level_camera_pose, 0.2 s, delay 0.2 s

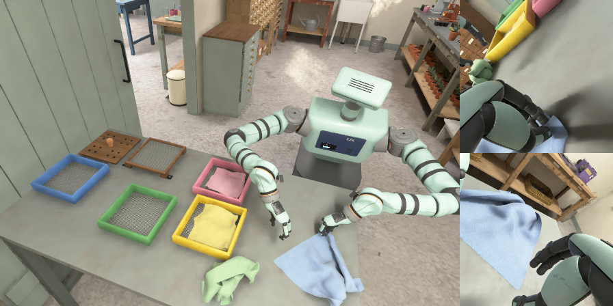R 195 755 532, 1 100 -3, 52 -3 -86, 40, tips 13 13 104, 18 66 105, 3 65 105. L 394 835 583, -1 100 0, 99 1 12, 0, tips 13 -34 103, 18 -46 105, 3 -46 104. Base. Camera 858, 3 63 77, 100 -4 0
R549689383501600497552497414040t500500500i500500500m500500500 L598709396499600500599501512000t500500500i500500500m500500500 B500500500

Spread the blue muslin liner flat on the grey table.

R548689384500600499560500420040 L600709404500600500599500515000t501491497i499507497m500503499
